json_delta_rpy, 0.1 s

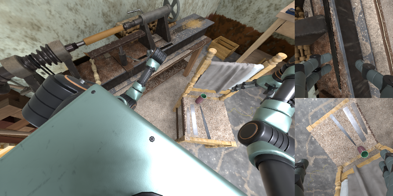R 656 -238 900, 0 0 -100, 0 100 0, 126, tips 0 -75 146, 12 74 147, -12 74 147. L 613 401 854, 48 57 -67, -40 -54 -74, 42, tips 0 30 146, 12 -29 146, -12 -30 147. Camera 106 40 1368, 38 29 -88, 60 -80 0

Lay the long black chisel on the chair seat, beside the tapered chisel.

{"right": {"position": {"x": 0.0, "y": -0.1, "z": 0.0}}, "left": {"position": {"x": 14.7, "y": 3.1, "z": -6.7}, "rotation": {"roll": -0.3, "pitch": 0.0, "yaw": 3.9}, "grip": 0.36}}
